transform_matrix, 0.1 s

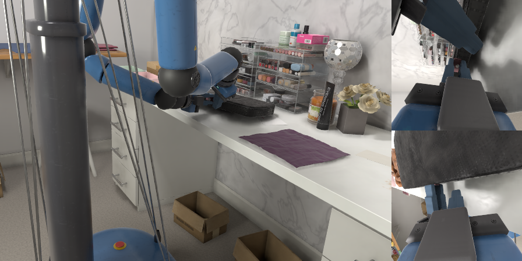R 441 84 806, 22 53 -82, 20 -84 -50, 0. L 450 153 810, 96 24 -14, -14 -3 -99, 17. Base. Camera -298 -920 1126, 52 79 -32, 85 -53 6
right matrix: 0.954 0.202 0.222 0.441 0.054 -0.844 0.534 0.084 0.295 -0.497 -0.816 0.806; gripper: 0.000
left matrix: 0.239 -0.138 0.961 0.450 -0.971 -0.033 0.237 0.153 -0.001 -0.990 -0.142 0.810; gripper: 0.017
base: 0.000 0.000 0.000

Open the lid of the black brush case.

right matrix: 0.954 0.202 0.222 0.444 0.054 -0.844 0.534 0.087 0.295 -0.497 -0.816 0.806; gripper: 0.003
left matrix: 0.239 -0.139 0.961 0.451 -0.971 -0.035 0.236 0.153 0.000 -0.990 -0.143 0.810; gripper: 0.010
